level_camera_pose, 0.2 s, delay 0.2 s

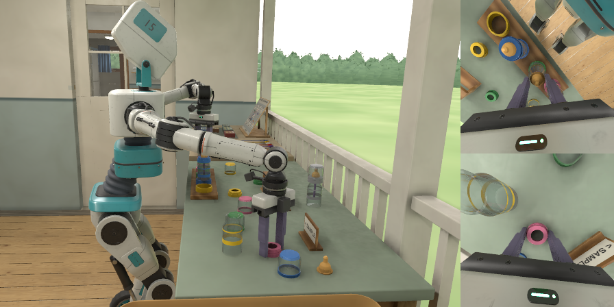R 127 479 952, 0 100 0, 74 0 68, 57. L -114 343 1638, 0 100 0, -89 0 45, 42. Base. Camera 493, 0 21 98, 100 -2 0
R532620488500600500574500568057 L471586660500600500411500545042 B500500500

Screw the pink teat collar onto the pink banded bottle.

R531616489500600500573500569047 L471581660500600500411500545042
